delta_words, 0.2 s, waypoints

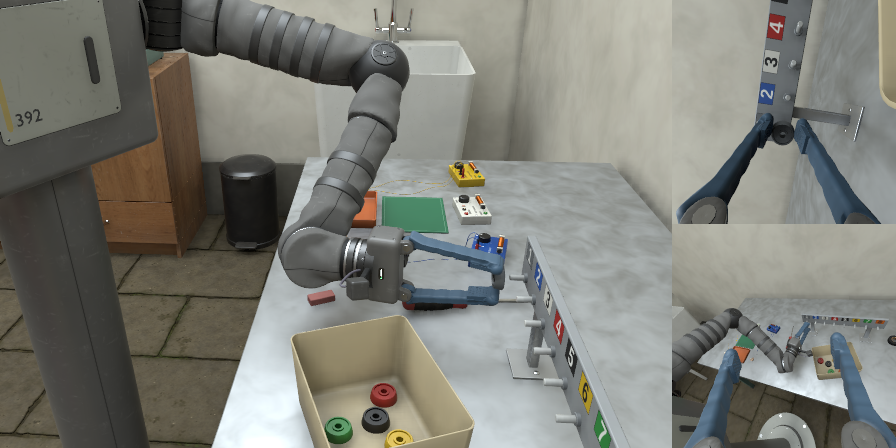R -199 18 605, 80 50 33, 33 9 -94, 124. L 197 433 672, 96 0 -29, 0 100 0, 31. Camera 558, 0 46 89, 100 1 0

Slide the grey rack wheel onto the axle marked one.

L right 5 down 1 near 1 tipaway 0 close 30
